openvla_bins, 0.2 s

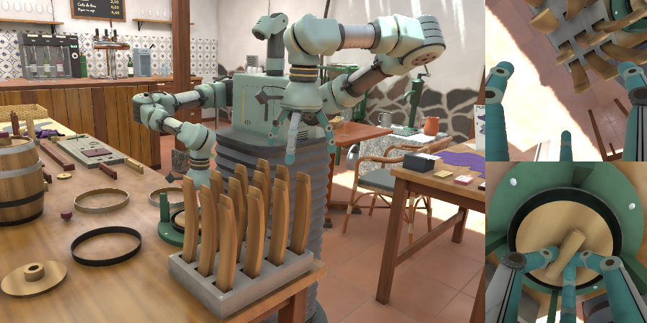R -136 162 1135, -5 96 26, 40 -22 89, 11, tips 0 -19 146, 6 9 142, -6 9 142. L 124 -29 823, -3 95 30, -65 -25 72, 142, tips 0 82 147, 71 -41 147, -71 -41 147. Base. Camera 545, 3 -95 -30

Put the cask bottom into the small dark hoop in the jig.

129 127 128 128 128 128 16 128 110 137 139 140 137 118 140 137 128 128 128 128 128 128 255 128 128 128 128 128 128 128 128 128 128 128 128
